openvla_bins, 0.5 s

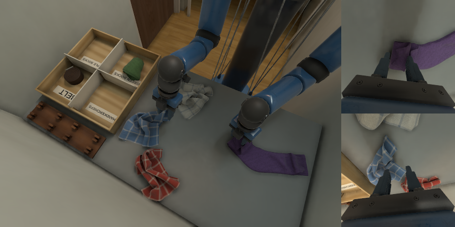R -20 -3 666, -9 55 83, 82 52 -25, 39. L 279 96 692, 14 48 87, 63 63 -45, 41. Base. Camera 731, -4 -37 -93

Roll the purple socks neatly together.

128 128 128 128 128 128 105 128 133 142 126 130 127 119 128 128 128
